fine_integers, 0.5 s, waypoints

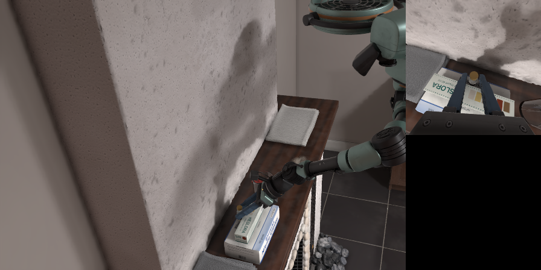R 608 -105 105, 62 -38 -69, -52 -85 0, 29. Camera 990 859 1096, -24 -80 -54, -93 36 -12
60792,-10548,10500,26057,-7351,11202,2922

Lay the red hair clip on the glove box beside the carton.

59922,-11155,14819,26059,-7344,11201,2822
